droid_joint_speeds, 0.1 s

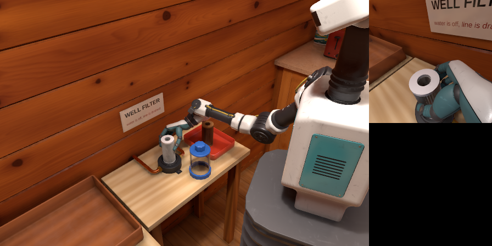R joints 26 22 66 69 -61 -5, 574 -251 117, 1 73 -69, 100 1 2, 51, tips 19 14 124, 22 79 125, 4 80 126, -13 75 122, -27 75 110. Torso joints 445. Base. Camera 59 612 956, 36 -73 -58, -91 -42 -4

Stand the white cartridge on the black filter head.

[-0.15, 0.01, 0.31, -0.12, 0.07, 0.19, 0.41, 0.008, -0.028, 0.000, -0.001, 0.026, 0.000, 0.000, 0.025, 0.003, -0.001, 0.026, 0.000, 0.000, 0.030, 0.000, 0.001, 0.000, 0.000, 0.00]
